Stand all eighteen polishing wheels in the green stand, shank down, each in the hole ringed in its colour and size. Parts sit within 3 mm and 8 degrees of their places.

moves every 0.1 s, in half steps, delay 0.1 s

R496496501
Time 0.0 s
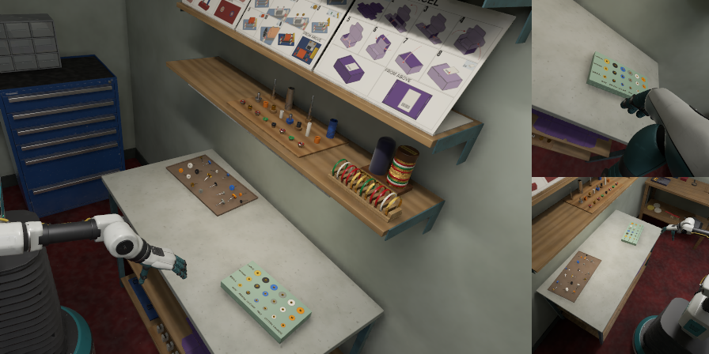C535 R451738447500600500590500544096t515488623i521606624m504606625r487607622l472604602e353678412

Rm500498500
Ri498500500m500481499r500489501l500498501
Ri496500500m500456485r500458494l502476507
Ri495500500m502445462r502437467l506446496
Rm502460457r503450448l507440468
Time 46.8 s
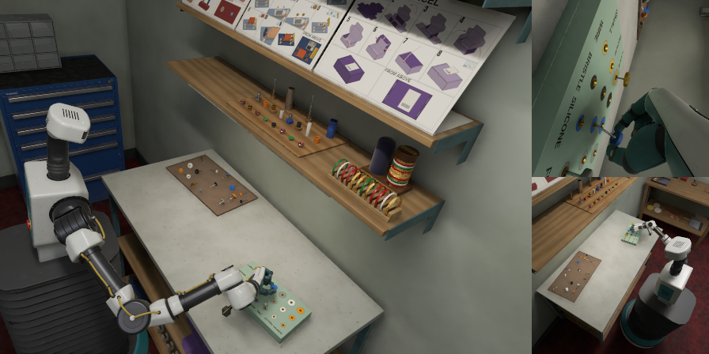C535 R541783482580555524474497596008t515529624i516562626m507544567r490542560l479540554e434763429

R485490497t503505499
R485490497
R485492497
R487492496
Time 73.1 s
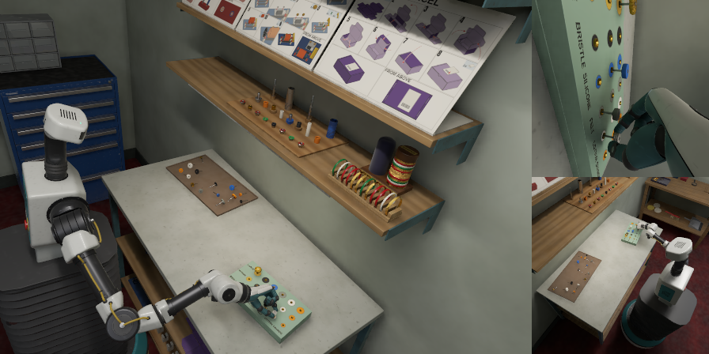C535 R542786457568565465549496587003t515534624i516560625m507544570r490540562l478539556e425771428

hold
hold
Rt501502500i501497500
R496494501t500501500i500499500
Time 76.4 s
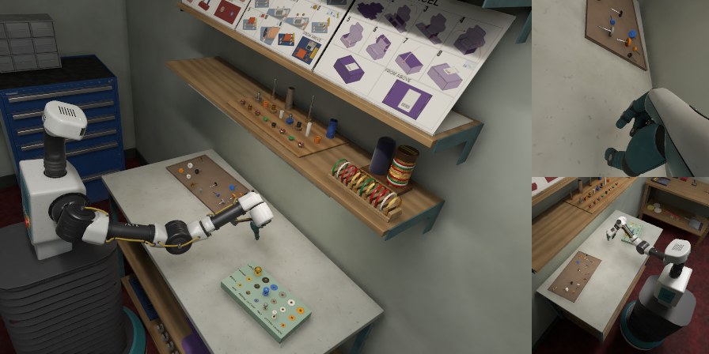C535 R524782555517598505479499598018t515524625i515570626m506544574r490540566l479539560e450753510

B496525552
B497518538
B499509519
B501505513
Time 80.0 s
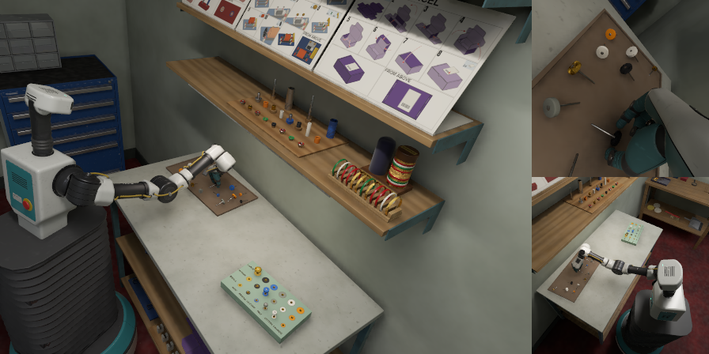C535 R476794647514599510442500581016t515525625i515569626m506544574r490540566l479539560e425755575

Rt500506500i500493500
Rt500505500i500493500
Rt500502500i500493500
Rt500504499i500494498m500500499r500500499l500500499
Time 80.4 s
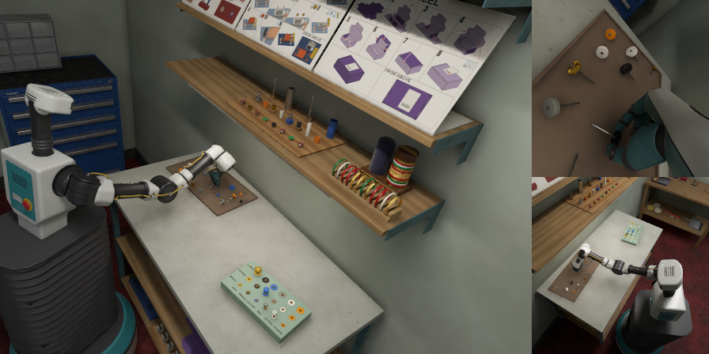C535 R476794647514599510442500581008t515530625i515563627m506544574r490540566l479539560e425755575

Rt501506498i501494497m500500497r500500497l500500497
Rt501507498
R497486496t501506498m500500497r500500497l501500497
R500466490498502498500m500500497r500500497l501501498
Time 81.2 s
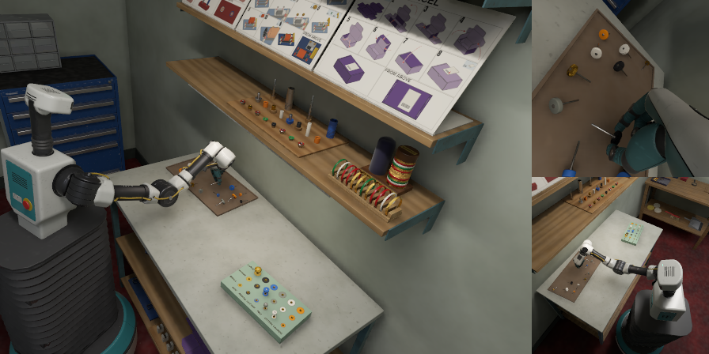C535 R481784636518598502455507589008t515530624i515562625m506544568r490541560l479541555e427760569

R542464383480548490500
R543470379479550488500
R543474379479550488500
R543476377479550488500
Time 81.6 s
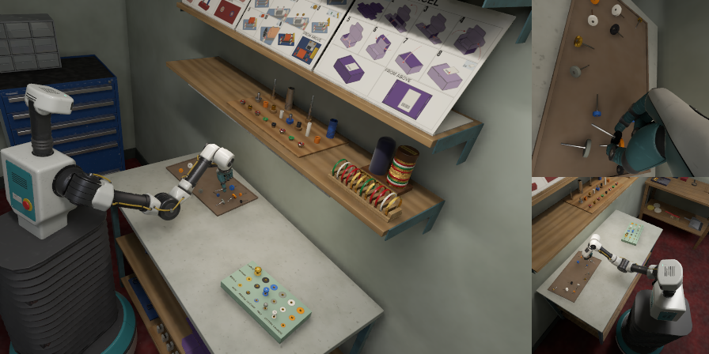C535 R490778613523596482487521597008t515530624i515562625m506544567r490541560l479541555e431766556

R543480377481550486500
R541482378481550486500
R541484378481550486500
R540484376480550484500
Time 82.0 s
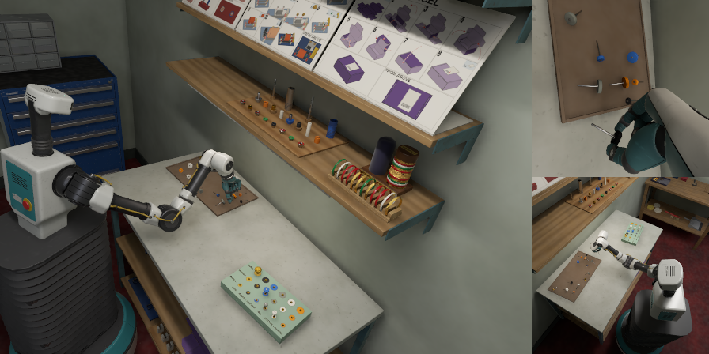C535 R498775588522590463522533592008t515530624i515562625m506544567r490541560l479541555e436768542

R540486374480550482500
R538488374480552482500
R538488374480552482500
R538490374482552481500
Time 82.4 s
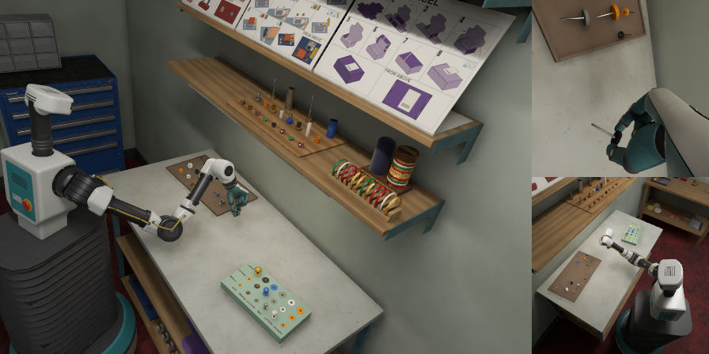C535 R506773563516582445556539574008t515530624i515562625m506544567r490541560l479541555e439766527

R537492372482550479500
R537494372481550477500
R536494372481550475500
R536496374481550475500
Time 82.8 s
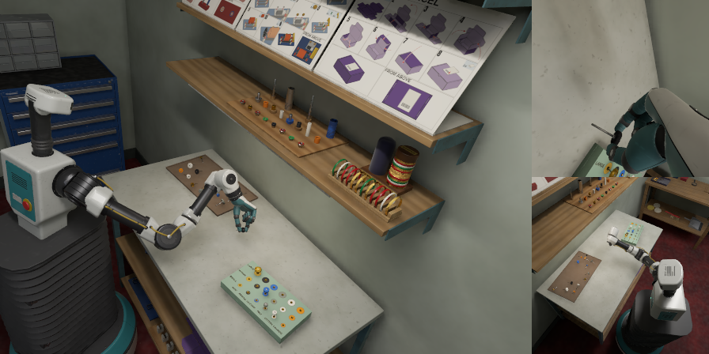C535 R513772540507574433579537549008t515530624i515562625m506544567r490541560l479541555e440763514

R537498372481550475500
R537502372480548473500
R537504372480548471500
R536506372482548471500
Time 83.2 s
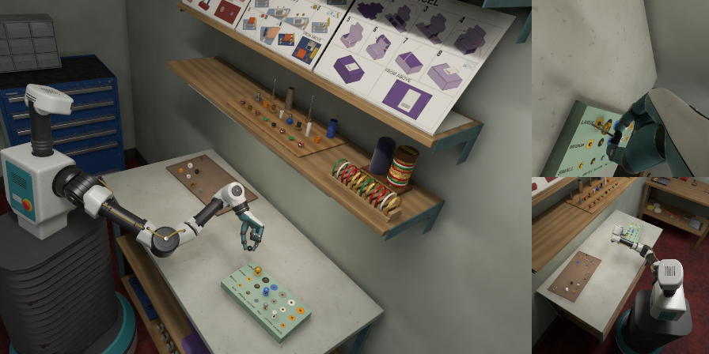C535 R521772515495564423596525515008t515530624i515562625m506544567r490541560l479541555e441757502

R534512377482546471500
R533520381482544471500
R526528405485536476500
R516532436488524482500
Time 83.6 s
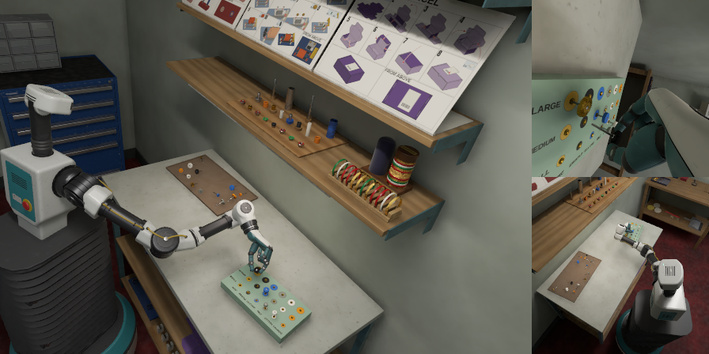C535 R528776489480557420598505479008t515530624i515562625m506544567r490541560l479541555e441757502

R506528468492510491500t499506499i500496499l500500499
hold
R496502499500500498500
hold
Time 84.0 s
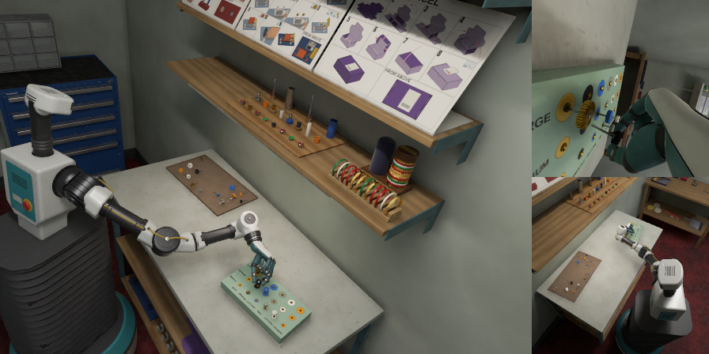C535 R530780485478555419597500474008t514530624i515562625m506544567r490541560l478541554e440759505

hold
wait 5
R493496497500500498500
R489498494498500492500
R484500493498500488500
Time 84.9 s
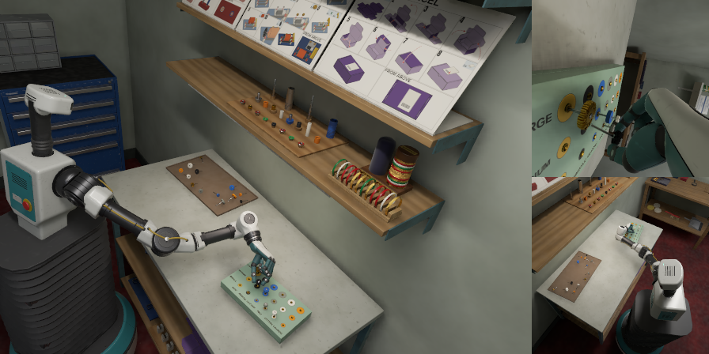C535 R529780485479555419597499474008t514530624i515562625m506544567r490541560l478541554e440759503

R485502495498500490500t502506498i501495499
R490504500
R495508503
R497508505
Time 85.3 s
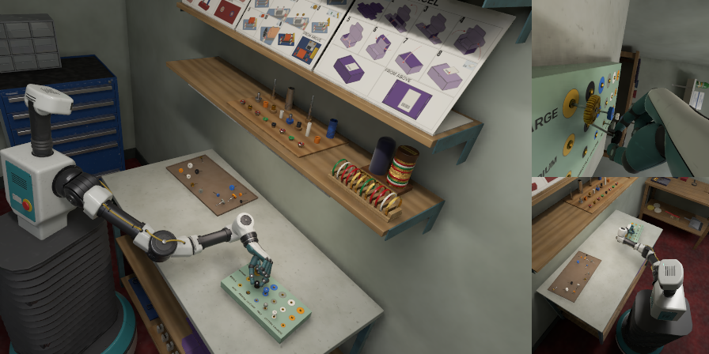C535 R528781484482555419596493474008t515530624i515563626m506544567r490541560l478541554e439759499

R497500507
R498494509500500500500
R498494511
R500494512
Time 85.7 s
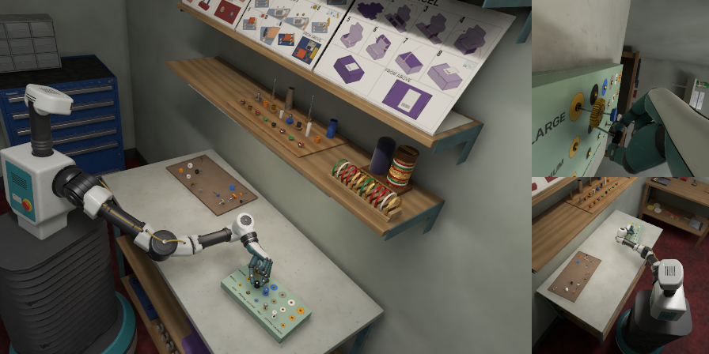C535 R528781486482555419596493474008t515531624i515563626m506544567r490541560l478541554e439761502

R500494512
R498494513
R498496511
R498496511
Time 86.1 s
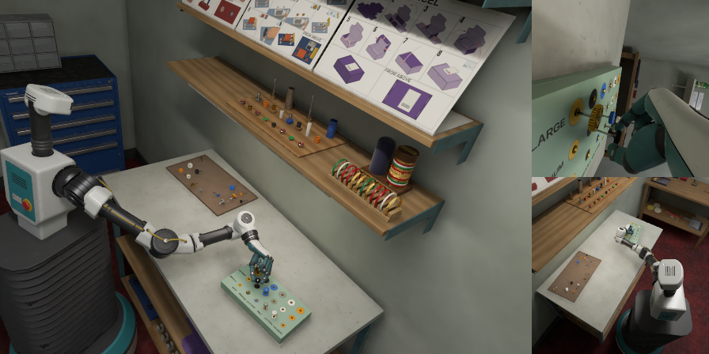C535 R529781488482555418596493474008t514531624i515563626m506544567r490541560l478541554e439762505

R499498504
R498498500
R495504497
R496508499
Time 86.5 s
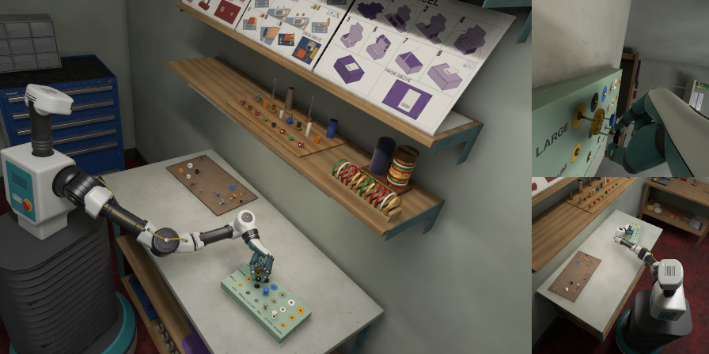C535 R529782489482555419596493474008t515531624i516563626m506544567r490541560l478541554e439762507

R496510499
R496508499
R496508499
R496508499
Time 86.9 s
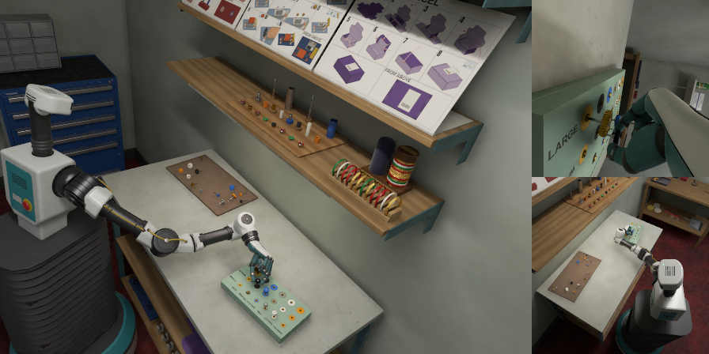C535 R529784489482555419596494474008t515531624i516563626m506544567r490541560l478541554e439763507

hold
R496498499
R496496499
hold
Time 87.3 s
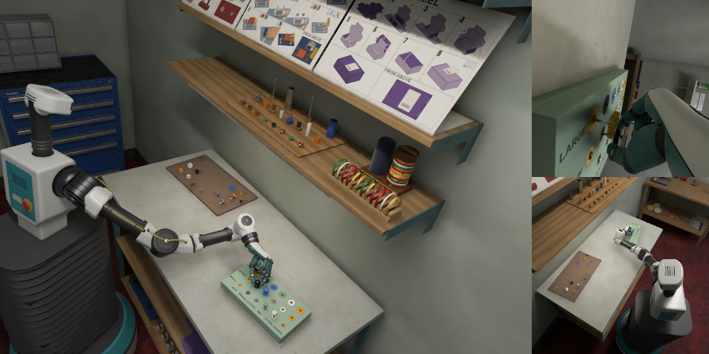C535 R529786489482555419596494474008t515531624i516563626m506544567r490541560l478541554e439764507

hold
Rt500503499i500497499
R496494499t500501500i500499500
R496492499t500498500i500502500
R496488499t500496500i500504500
R495472503500498500500t500492500i500509500m500500501r500500501l500500501
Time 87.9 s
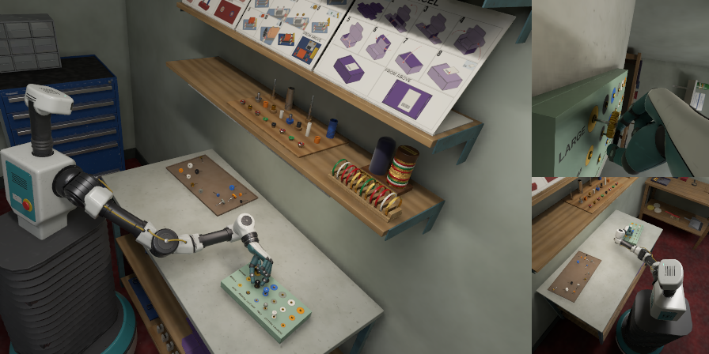C535 R529785489482555419596493474011t515528624i516565626m506544567r490541560l478541554e439764507

R493458514503494504500m500500502r500500502l500500502
R486458542506478511500
R478470572508462521500m500500502r500500502l500500502
R472480595512450528500m500500505r500500502
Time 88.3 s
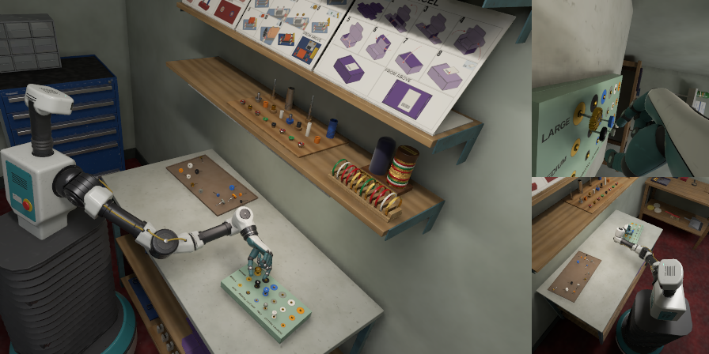C535 R528779497489557418599501487021t515522624i516573626m506544569r490541562l478541556e439761501

R470486604512446530500r500500502l500500502
R471492610514442528500m500500503r500500502
R471496610514442528500r500500502l501500501
R473496608515442525500
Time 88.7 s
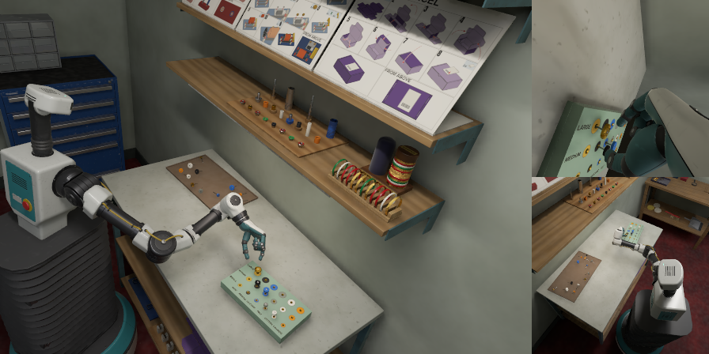C535 R523778517508562422595519525022t515521624i516573626m506544574r490541565l478541558e439757496

R473496609515440525500r500499501l501499501
R473496608515440524500r500499501
R473496609515438522500
R475498609516438519500l500499501
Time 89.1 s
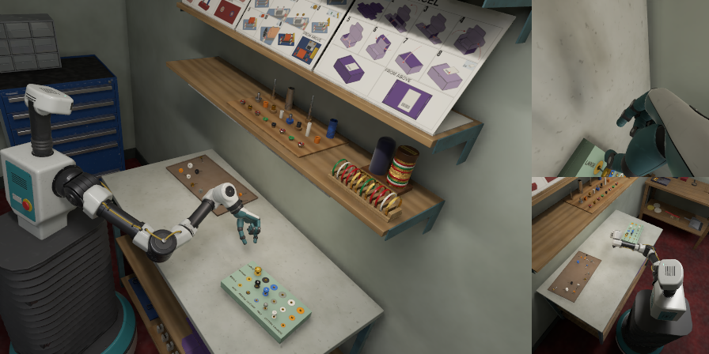C535 R519778539527571435573529562022t515521624i516573626m506544574r490540566l479540559e439757497

R475498611516438519500
R475498611516438517500
R473500611516438517500
R473502611515438515500
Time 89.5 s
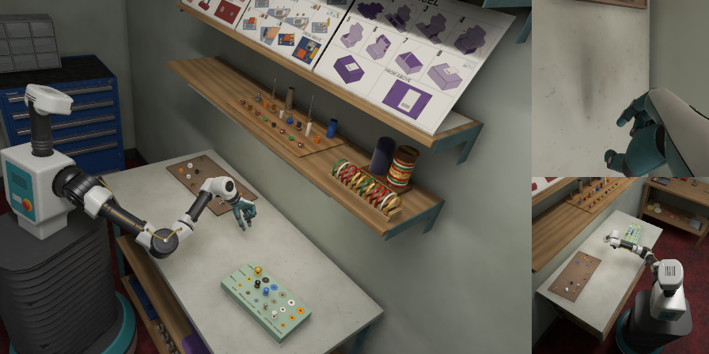C535 R515779562540581457537529588022t515521624i516573626m506544574r490540566l478539560e439762506

R473502609515438513500
R473500611516436511500
R473500611518436511500
R473502611518438509500
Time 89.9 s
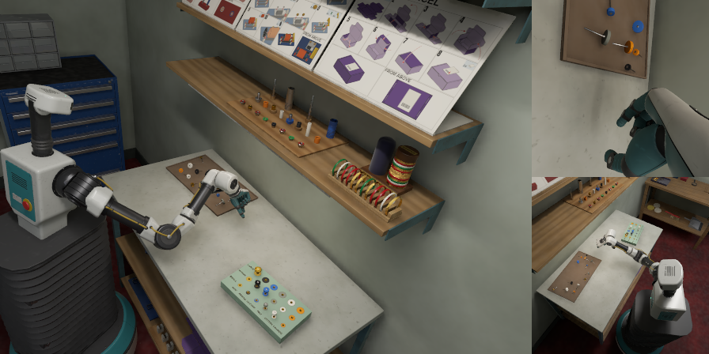C535 R510780584546588484494520598022t515521624i516573626m506544574r490540566l478539560e439766521

R472506612518438507500
R471506610518440507500
R470506606517440505500
R472506602517444505500
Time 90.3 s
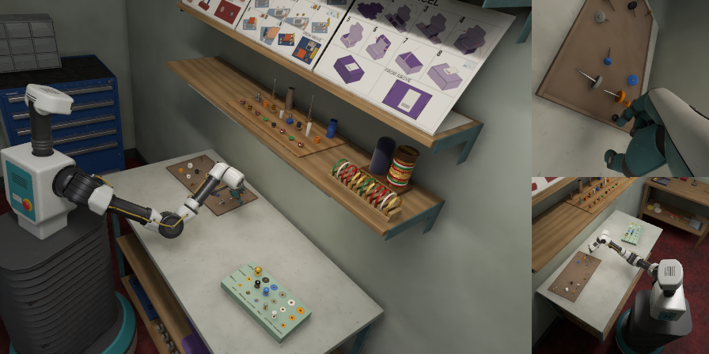C535 R505782607542590513454508589022t515521624i516573626m506544574r490540566l478539560e438765539

R472508593517448503500
R476508572513460502500
R482508551510472500500
R490504522506486499500
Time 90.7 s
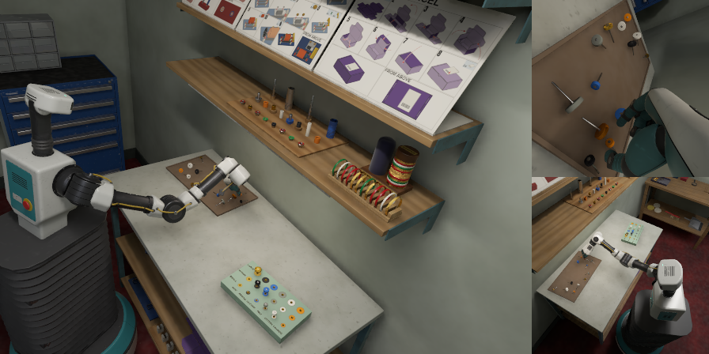C535 R501785623533589532431500573022t515521624i516573626m506544574r490540566l478539560e437758553

R495500507
R496496499500500500500
hold
hold
R498510498500502500500
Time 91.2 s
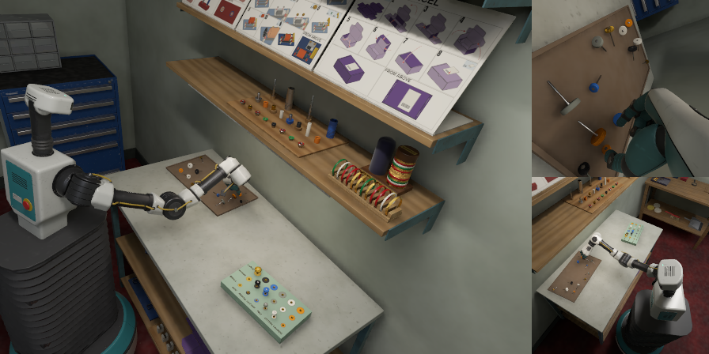C535 R500785624533588533430499571022t515521624i516573626m506544574r490540566l478539560e437758554

R496522499500504498500
R495532497
R496530499
R496524499500502500500
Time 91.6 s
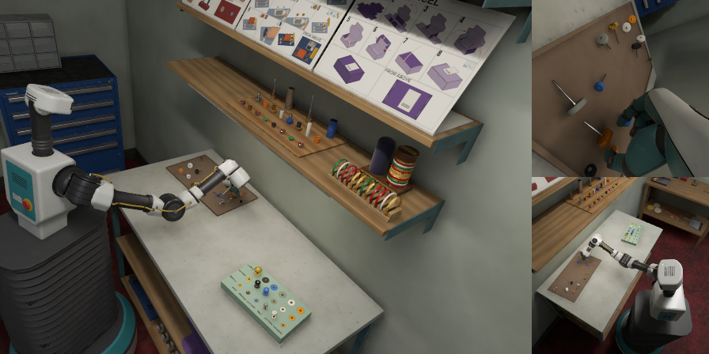C535 R500789624534588533431500572022t515521624i516573626m506544574r490540566l478539560e436760553

R496512499
hold
R498498498
hold
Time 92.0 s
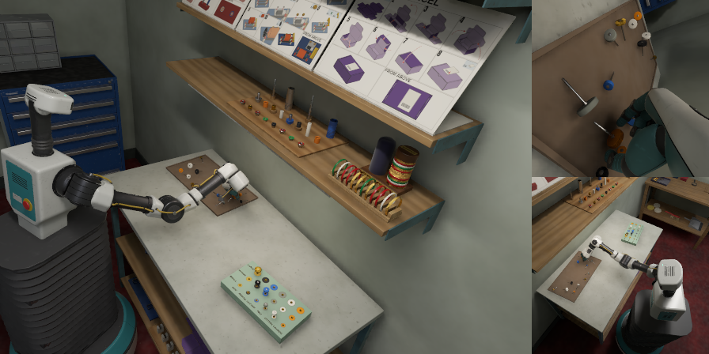C535 R500793624534588532431500573022t515521624i516573626m506544574r490540566l478539560e436762553

hold
hold
Rt500504500i499493499
hold
Rt500504500i500494499
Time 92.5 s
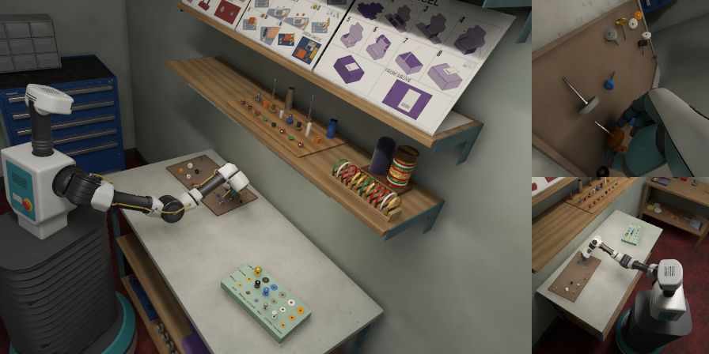C535 R500793624534588532431500573018t515523624i515570625m506544574r490540566l478539560e436761553

Rt500503500i500495500
Rt500503500
Rt500499500i500501500
Rt501504499i501497499m500500499r500500499l501500499
